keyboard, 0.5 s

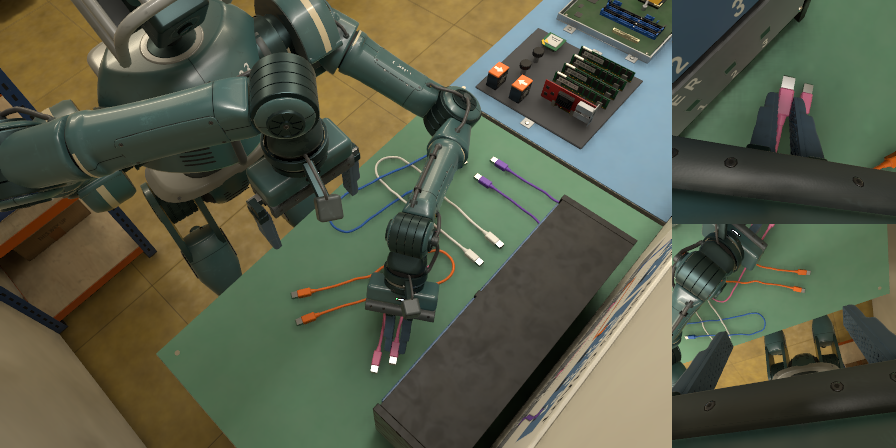R -80 577 343, 0 100 0, -79 0 -61, 110. L 23 897 264, -13 82 -56, -97 0 23, 13. Base. Camera 1807, -8 87 49, 100 9 0

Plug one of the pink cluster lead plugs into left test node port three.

L> d33 r24 w56 q18 x12
